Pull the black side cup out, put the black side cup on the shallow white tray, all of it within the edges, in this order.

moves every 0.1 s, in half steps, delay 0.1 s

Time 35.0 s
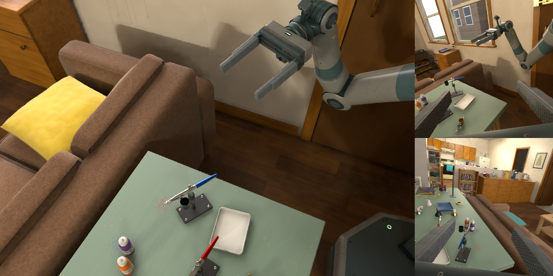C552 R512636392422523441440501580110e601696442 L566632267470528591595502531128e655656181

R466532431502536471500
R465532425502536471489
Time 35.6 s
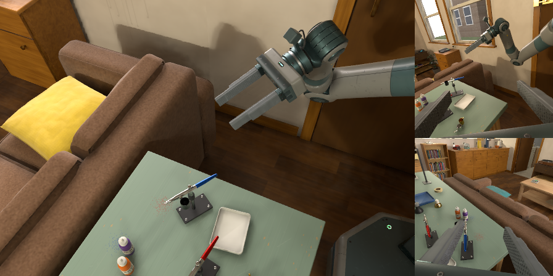C552 R503645373417546469471511595077e578683439 L566632267470528591595502531128e655656181

R471528424502536469500e377402455
R473528424502538469489e382408438
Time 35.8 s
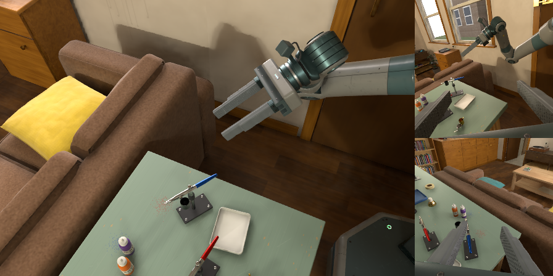C552 R500647369418552475479513597065e573680437 L566632267470528591595502531128e655656181

R474528428502536471500e393420421
R476526429503534473500e403420421
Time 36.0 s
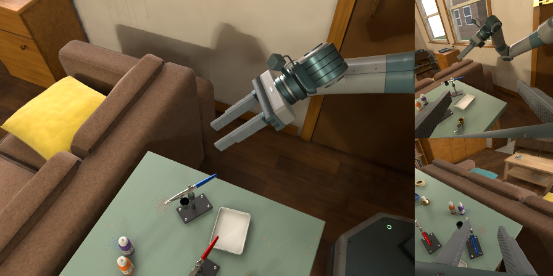C552 R497650361421560487493513599054e559669430 L567632267470528591595502531128e656656181

R478524431503530473489e415404439
R479522433503530475500e420376455
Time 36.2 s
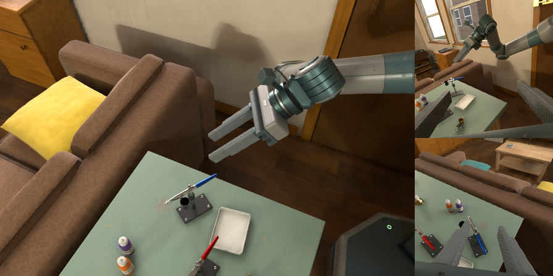C552 R496652357424565492501513599043e555666426 L567632267470528591595502531128e656656181

R479524435503530473494e428368455
R477530433500532471500e434372446
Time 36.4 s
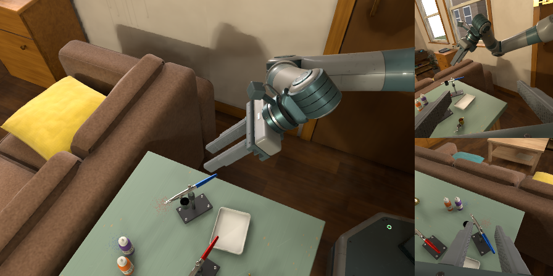C552 R494654351429570499510511599036e548657422 L567632267470528591595502531128e656656181

R474534430500534469500e441390426
R472540432500536469500e448410412
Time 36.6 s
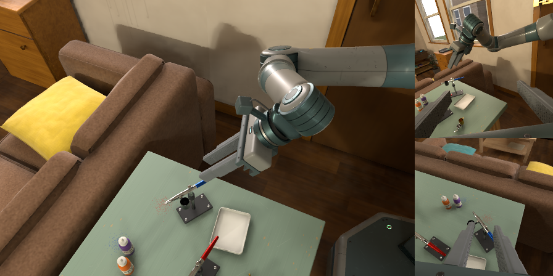C552 R492656346434575506520509597037e543646418 L567632267470528591595502531128e656656181

R471546434502536469500e458440400
R474546452502534471500e469458414
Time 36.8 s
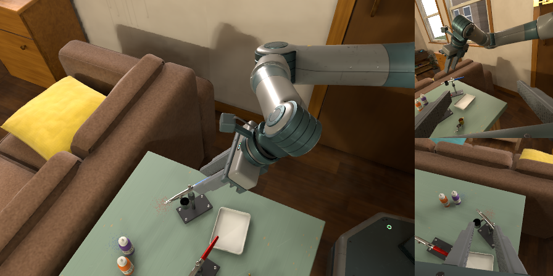C552 R489660340442581513531507595037e538638411 L567632267470528591595502531128e656657181

R480544471501530475500e481476432
R487532488500522482500e490488459
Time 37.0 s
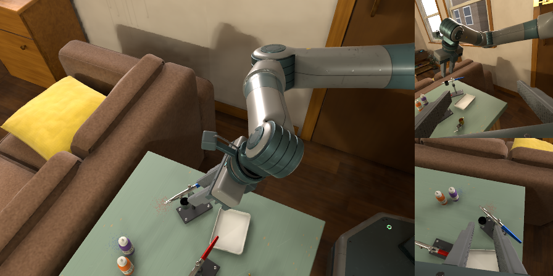C552 R487664336451585520541502591037e535634404 L567632267470528591595502531128e656656181

Re496496478
hold
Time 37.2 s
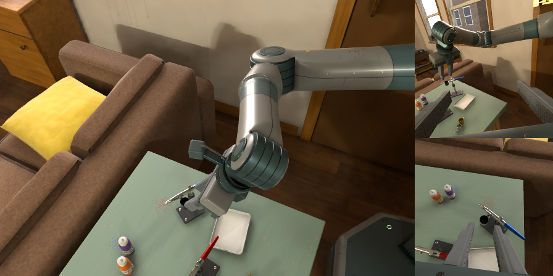C552 R486667335457587523547500588037e534632399 L567632267470528591595502531128e656656181

hold
R502500500
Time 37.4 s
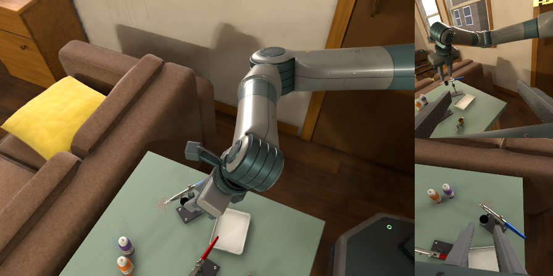C552 R486667335458588523547500588037e534632399 L567632267470528591595502531128e656656181

hold
hold
hold
